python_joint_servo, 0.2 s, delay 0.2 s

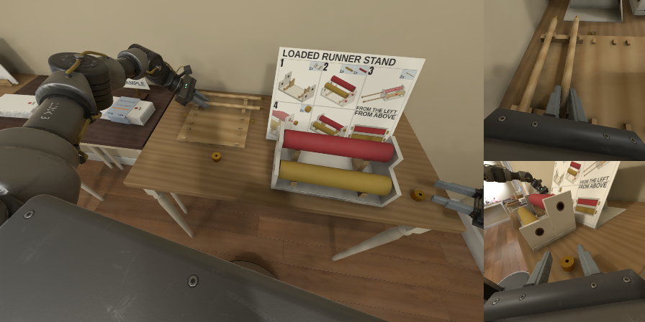R joints 33 69 -38 79 -50 51 -147, 515 -426 52, 34 89 -29, 93 -36 0, 48. L joints 85 39 -108 42 -39 52 -152, 707 374 23, 28 -68 -68, -96 -16 -24, 15. Torso joints 645. Base. Camera 119 23 525, 56 18 -81, 31 -95 0
right.servo_j([0.568, 1.212, -0.661, 1.380, -0.877, 0.887, -2.567])
right.gripper.move(0.048)
left.servo_j([1.485, 0.687, -1.892, 0.726, -0.676, 0.912, -2.652])
left.gripper.move(0.015)
torso.move(0.645)
base.move(0.000, 0.000, 0.000)

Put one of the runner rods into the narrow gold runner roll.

right.servo_j([0.564, 1.214, -0.658, 1.383, -0.875, 0.888, -2.566])
left.servo_j([1.525, 0.714, -1.888, 0.782, -0.708, 0.894, -2.639])
left.gripper.move(0.000)
